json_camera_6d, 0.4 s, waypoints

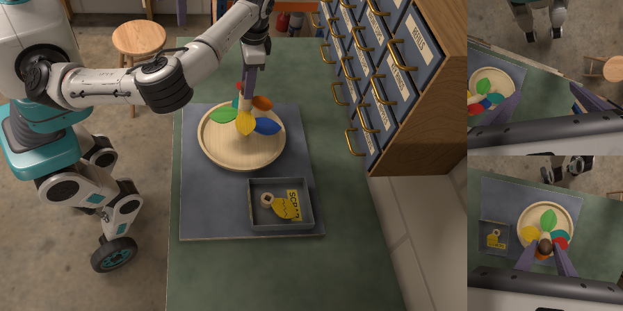R 37 -185 1013, -5 57 82, -11 -82 56, 44. L -185 -434 1094, -5 57 82, -54 -71 46, 128. Camera 1762, 5 -57 -82
{"right": {"position": [0.037, -0.185, 1.013], "rotation": [-0.993, 0.062, -0.104, -0.110, -0.819, 0.563], "gripper": 0.044}, "left": {"position": [-0.185, -0.434, 1.094], "rotation": [-0.839, 0.420, -0.345, -0.541, -0.706, 0.457], "gripper": 0.128}}

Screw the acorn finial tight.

{"right": {"position": [0.037, -0.184, 1.014], "rotation": [-0.916, -0.354, 0.190, 0.399, -0.741, 0.540], "gripper": 0.024}, "left": {"position": [-0.185, -0.434, 1.094], "rotation": [-0.839, 0.420, -0.345, -0.541, -0.706, 0.457], "gripper": 0.128}}
